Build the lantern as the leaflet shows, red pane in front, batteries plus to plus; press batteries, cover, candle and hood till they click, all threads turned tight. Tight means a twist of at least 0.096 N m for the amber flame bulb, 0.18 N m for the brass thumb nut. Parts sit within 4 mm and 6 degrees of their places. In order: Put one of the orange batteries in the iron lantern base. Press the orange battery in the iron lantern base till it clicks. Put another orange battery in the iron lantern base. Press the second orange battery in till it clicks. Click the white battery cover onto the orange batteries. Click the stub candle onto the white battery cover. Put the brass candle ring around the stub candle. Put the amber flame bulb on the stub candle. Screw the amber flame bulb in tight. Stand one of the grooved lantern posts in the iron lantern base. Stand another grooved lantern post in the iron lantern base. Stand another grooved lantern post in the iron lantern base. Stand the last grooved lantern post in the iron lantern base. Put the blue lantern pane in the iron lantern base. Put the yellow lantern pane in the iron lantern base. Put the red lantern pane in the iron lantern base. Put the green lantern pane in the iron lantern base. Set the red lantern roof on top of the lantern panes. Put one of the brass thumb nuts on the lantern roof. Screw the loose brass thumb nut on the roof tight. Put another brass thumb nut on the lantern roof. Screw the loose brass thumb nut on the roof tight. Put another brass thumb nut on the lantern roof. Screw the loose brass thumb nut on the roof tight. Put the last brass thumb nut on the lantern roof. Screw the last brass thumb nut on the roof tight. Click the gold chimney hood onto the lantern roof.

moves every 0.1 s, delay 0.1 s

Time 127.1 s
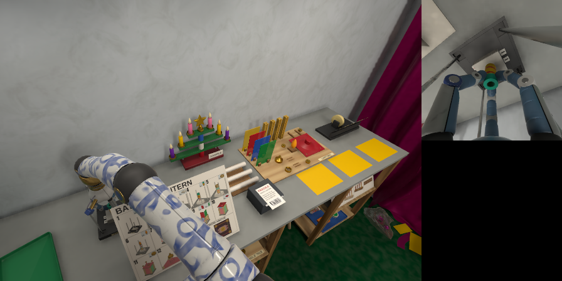C540 R395690370497600504417495555017t500481645i514507645m486508645e458596325

R500502500t500508497i490494495m510494495
Rt500499500i501500500m499500500
Rt500498500i501501500m499501500
Rt500498500i501501500m499501500
Ri501501500m499501500
Rt500499500
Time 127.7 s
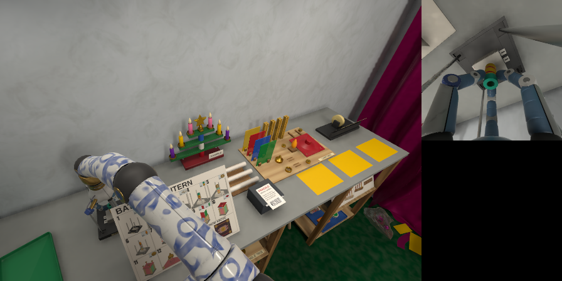C540 R396689370497600504417496555022t500479646i516508646m484509645e458595325

Rm499500500
R500499500
R500484500
R500467500t500498500i503502500m497502500
R500450500t500493500i508505500m493505500
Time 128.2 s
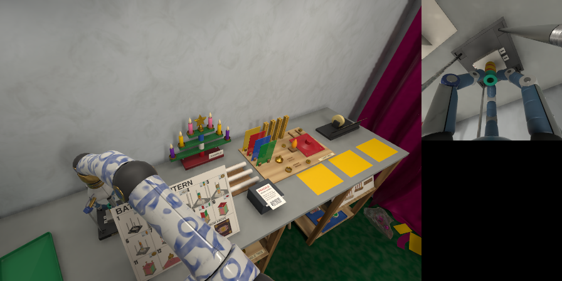C540 R396685370497600504417496555024t500478646i516509646m483509645e459594324

R502439501500500500500t500493501i508505501m492505501
R509436503500501500500i507504501
R520441506500502500500
R538456511499504499500
R553472515499505499500
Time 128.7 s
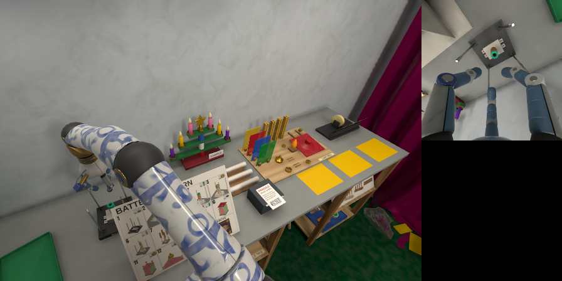C540 R401654372497600505418494557042t500471647i525514646m475514646e466577321

R562485517499506499500
R565491518499507499500
R566493518499507499500
R566493518499507500500
R565493518498507499500
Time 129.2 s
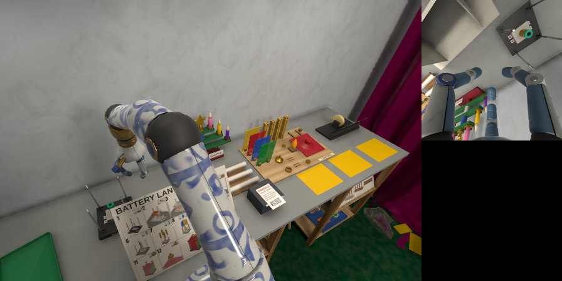C540 R434646381497600504425495566042t500470647i526515647m475515646e485559320

R565494518498506499500
R564494518499506499500
R565493518499507499500
R565494518499507499500
R564494518499506499500
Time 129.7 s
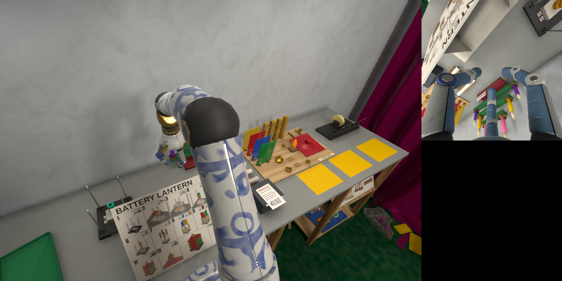C540 R469642391498600503433497575042t500470647i526515647m475515646e501552320

R564494518499506499500
R564493518500507499500
R564493518500507500500
R564493518500506500500
R564494518499506499500
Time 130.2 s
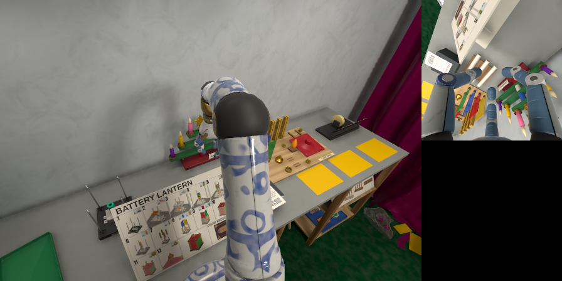C540 R503638401498600502443498582042t500470647i526515647m475515646e513551323

R564494518499507499500
R564494519500507499500
R564494518500506499500
R564494518500506499500
R564496518500507500500
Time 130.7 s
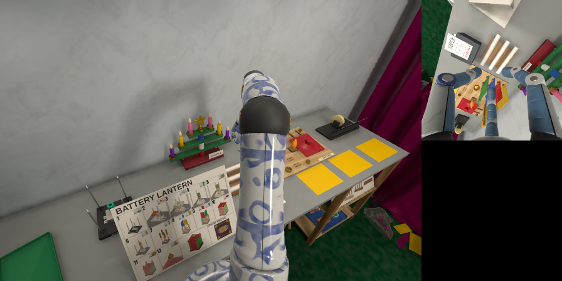C540 R538634411500600501453499588042t500470647i526515647m475515646e525557330

R563502518500507500500
R559512517500506499500
R543534513500504499500
R525554508
R510565503500501499500
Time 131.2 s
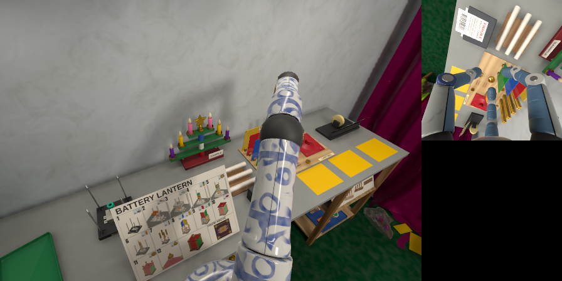C540 R567642419499600499462500592042t500470647i526515647m475515646e540574342

R502568501
R499569500
R498567499
R498553499
R498535500
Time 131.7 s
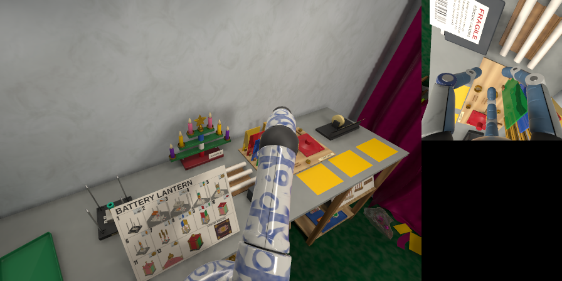C540 R568677420500600499462501593042t500470647i526515647m475515646e543586348

R498518500
R499507500501500500500
R499502500
hold
hold
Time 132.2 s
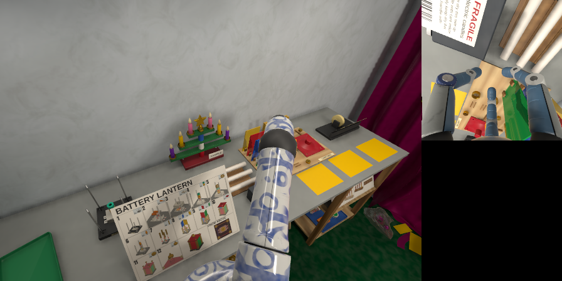C540 R568683420500600500462500593042t500470647i526515647m475515646e543590349

B500495500
B500485500
B500474500
B500466500
B500459500
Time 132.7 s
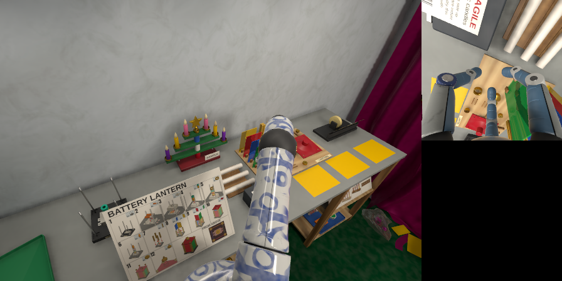C540 R568683420500600500462500593042t500470647i526515647m475515646e542590348

B500454500
B501452499
B501453499
B500457500
B500463500
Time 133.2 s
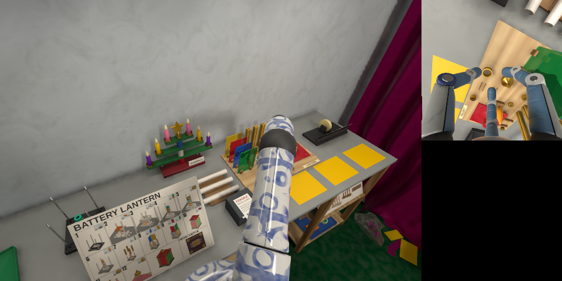C540 R568683420500600500462500593042t500470647i526515647m475515646e541590348

B500471500
B500481500
hold
hold
hold
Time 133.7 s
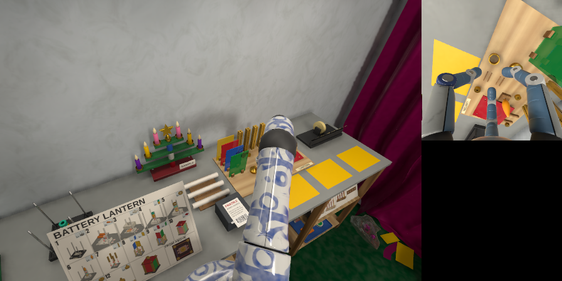C540 R568683420500600500462500593042t500470647i526515647m475515646e543590349

R500509501
R500517502
R499524503
R499527504
R500523503
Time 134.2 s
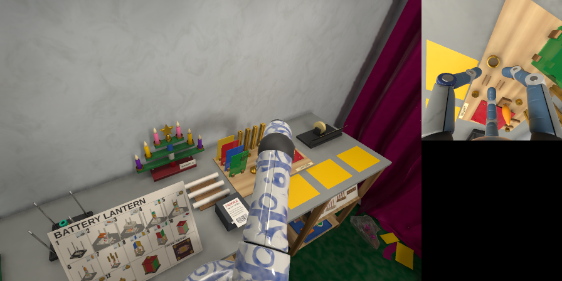C540 R568691421500600500462500593042t500470647i526515647m475515646e544594350

R500516501
R500508500
hold
hold
hold
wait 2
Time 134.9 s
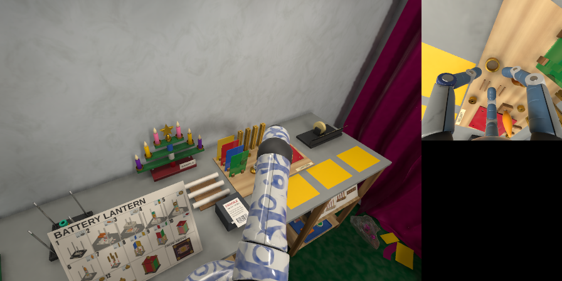C540 R568696421500600500463500593042t500470647i526515647m475515646e544599352

hold
R497511498
R495522496501500501500
R495525497
R498522498
R499515499
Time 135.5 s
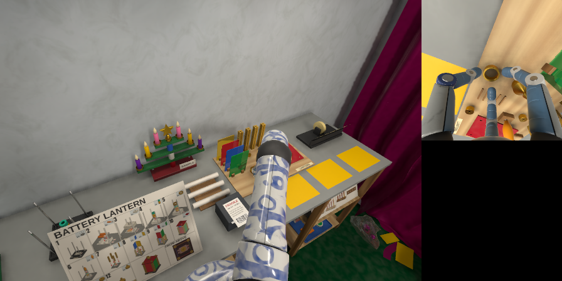C540 R566704420499600501462499593042t500470647i526515647m475515646e544602352

R500510499
hold
R500502500
Rt500503500i498499500m502499500
Rt500505500i496498500m504498500
Rt500505500
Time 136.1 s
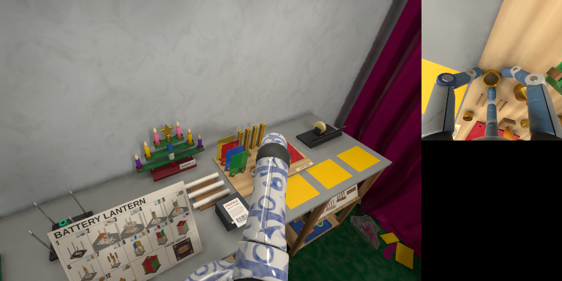C540 R566707420499600501463499593042t500471647i525514647m475515646e544604353

Rt500505500i496498500m504498500
Rt500505500i496498500m504498500
Rt500505500i496498500m504498500
Rt500501500i499499500m501499500
Rt500504498i495497498m505497498
Rt500507496i491494495m509494495
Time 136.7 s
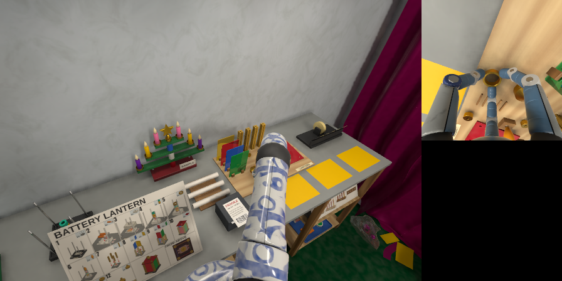C540 R566707420499600501463499593030t500478647i520512647m480512647e544604353

Rt500509496i489493495m511493495
Ri489494495
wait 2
R500495500
R500487500
R500471500
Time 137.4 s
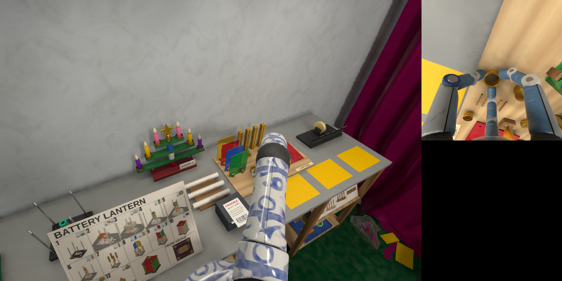C540 R566707420499600501463499593029t500478646i520511646m480511646e544604353

R498457500
R487453497
R473458493
R460467490
R453475489
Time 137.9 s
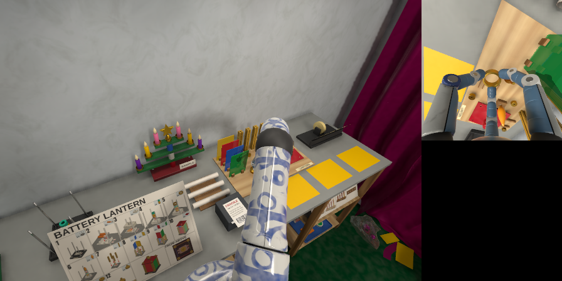C540 R560686419499600502462498593029t500478646i520511646m480511646e540587349

R450479488
R449481488499501500500
R449482488
R449482488
R450482487
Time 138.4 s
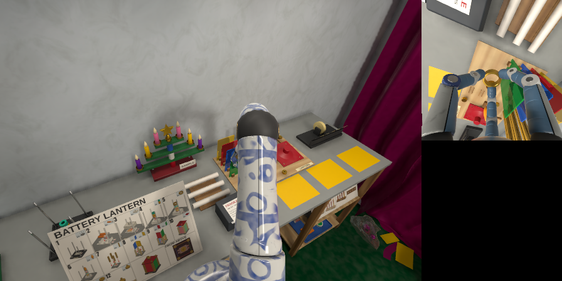C540 R534674412500600501463499593029t500478646i520511646m480511646e525570342

R450482487
R449482488
R449482488
R450482488
R450482488
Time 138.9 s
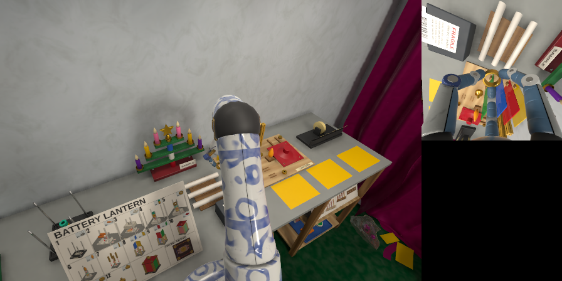C540 R507664405500600501463499593029t500478646i520511646m480511646e512561334

R449482488499501500500
R449481489
R450482488
R450482488
R450482488
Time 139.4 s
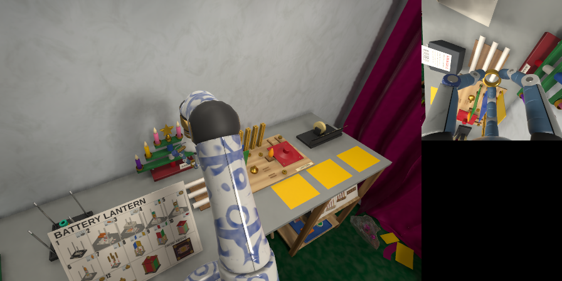C540 R477652398500600500464500593029t500478646i520511646m480511646e499557326

R450482488
R450482489
R450482489
R449483488500501500500
R449483487
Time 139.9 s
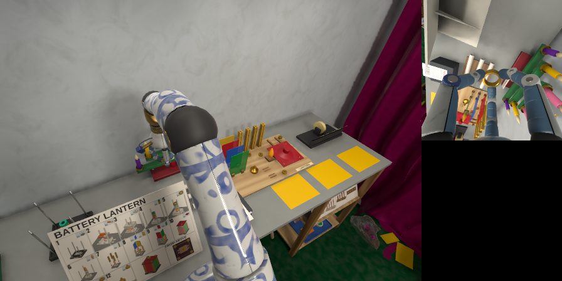C540 R453643392500600500464500593029t500478646i520511646m480511646e491558323

R449488487
R448494486
R449505483
R452516481
R456526481
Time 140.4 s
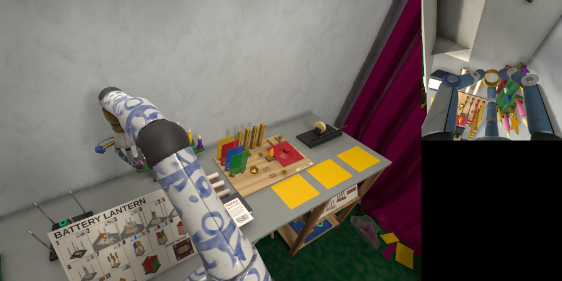C540 R425638384500600500465500594029t500478646i520511646m480511646e477566322

R459532481500501500500
R460535481
R462534481
R471526485
R481517490
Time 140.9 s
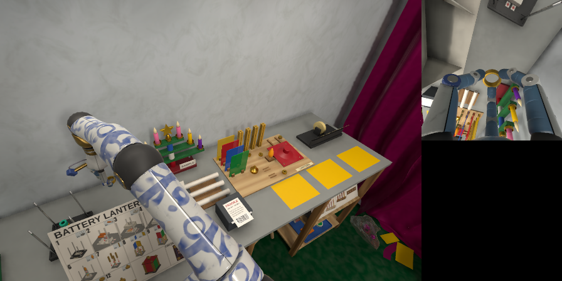C540 R403654373501600500466501594029t500478646i520511646m480511646e464580321

R491509496
hold
hold
hold
hold
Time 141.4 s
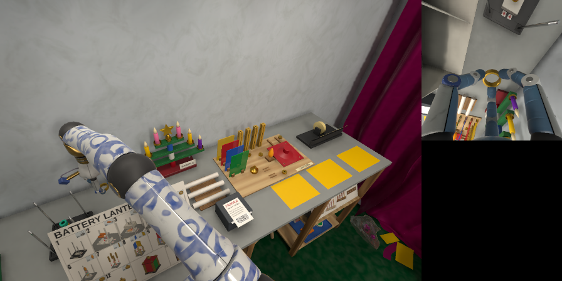C540 R398658371500600500466500594029t500478646i520511646m480511646e460584321

hold
R501501500i490493495m511494495
hold
hold
hold
B500502500
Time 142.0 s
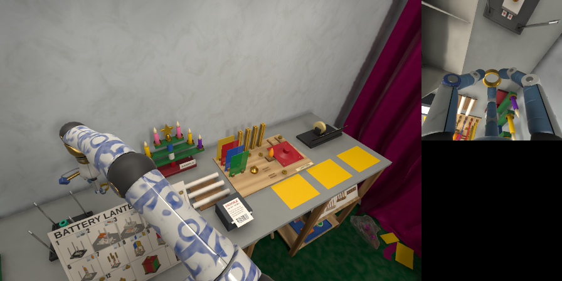C540 R398658371500600500466500594029t500478646i520511646m481512646e461584321

B500508500
B500518501
B500527501
R499501499 B501535501
B501540501
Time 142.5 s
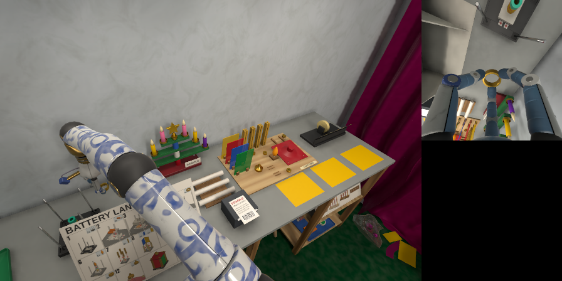C540 R398658371500600500466500594029t500478646i520511646m481512646e460584321

B501544501
B500547501
B500547501
Ri490495496m510494496 B500544501
B501539502
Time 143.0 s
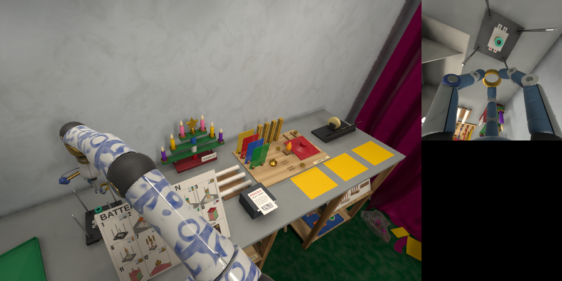C540 R398658371500600500466500594029t500478646i520511646m481512646e463584322

B501532501
B500524501
B500515500
hold
hold
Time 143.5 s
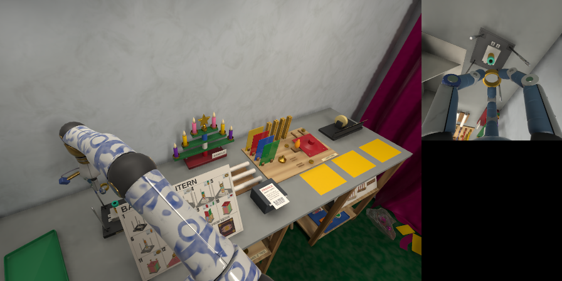C540 R398658371500600500466500594029t500478646i520511646m480512646e461584321

hold
hold
hold
hold
R501514500
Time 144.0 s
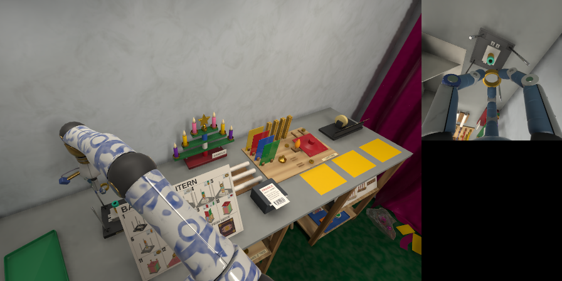C540 R398658371500600500466500594029t500478646i520511646m480512646e461584320

R502528500
R503542501501500499500
R504547502
R503540501
R502527501m510493495
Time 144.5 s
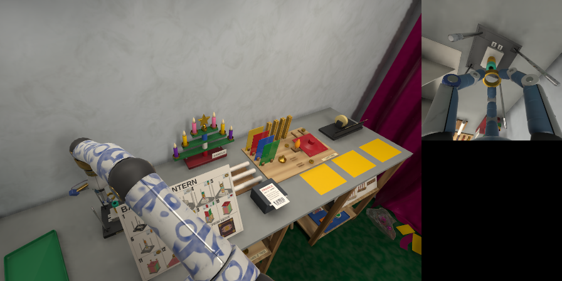C540 R400676371502600500466500594029t500478646i520511646m480512646e459589322

R501513500
hold
hold
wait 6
R500501499
hold
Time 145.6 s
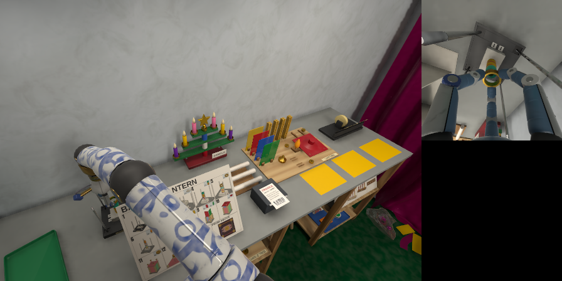C540 R400681372501600501466500594029t500478646i520511646m480511646e458591323

hold
hold
R500503500
R500505500
R501506499500500501500
R501507499
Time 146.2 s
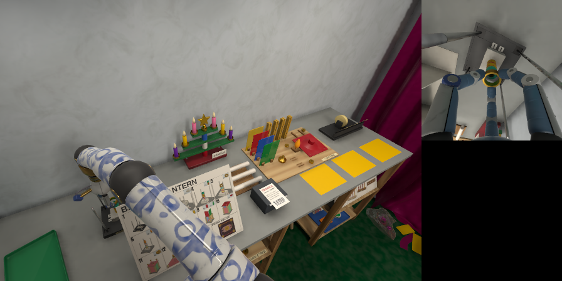C540 R400681371501600501466500594029t500478646i520511646m480511646e458592322

R501508500501500501500
R501511500
R500515500
R500521500
R499524500
